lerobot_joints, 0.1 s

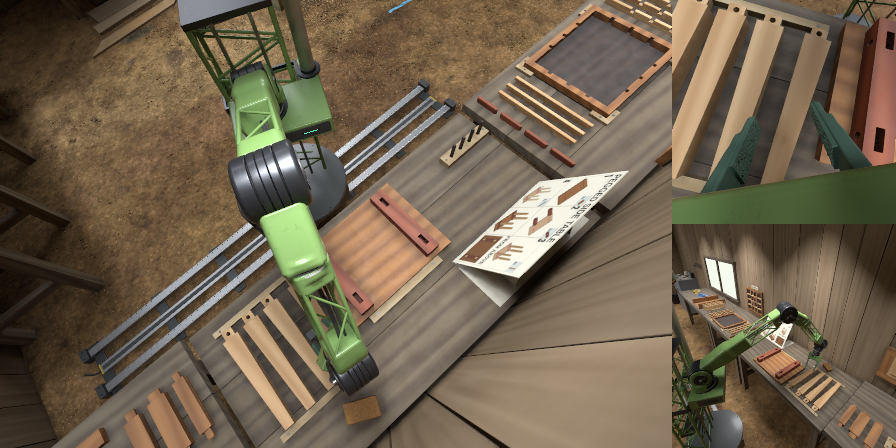R joints -5 56 84 -18 74 140, 865 4 99, -49 -34 -80, -77 60 21, 65. Torso joints 643. Base. Camera 993 157 1157, -39 -2 -92, 25 96 -13
{"j1.pos": -5.4, "j2.pos": 55.6, "j3.pos": 84.3, "j4.pos": -17.9, "j5.pos": 73.6, "j6.pos": 139.5, "grip.pos": 62, "t1.pos": 642.8, "forward.pos": 0.0, "left.pos": 0.0, "turn_left.pos": 0.0}

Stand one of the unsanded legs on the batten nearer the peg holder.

{"j1.pos": -5.0, "j2.pos": 55.4, "j3.pos": 85.3, "j4.pos": -15.4, "j5.pos": 72.0, "j6.pos": 147.5, "grip.pos": 62, "t1.pos": 642.8, "forward.pos": 0.0, "left.pos": -0.3, "turn_left.pos": 0.0}
